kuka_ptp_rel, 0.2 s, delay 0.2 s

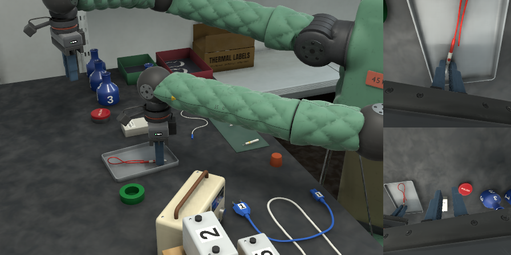R joints -12 100 25 93 100 -102 36, 622 -758 192, 0 0 -100, -48 -88 0, 20. L joints 90 -20 -86 67 89 -93 -149, 632 -484 16, 0 0 -100, -83 -56 0, 9. Torso joints 450. Camera 1475 85 693, -75 -42 -50, -48 87 -1

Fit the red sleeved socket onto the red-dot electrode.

L: PTP_REL {A1 0.51, A2 -0.02, A3 0.59, A4 0.00, A5 0.28, A6 -0.57, A7 0.03}
L: GRIP(19.9)
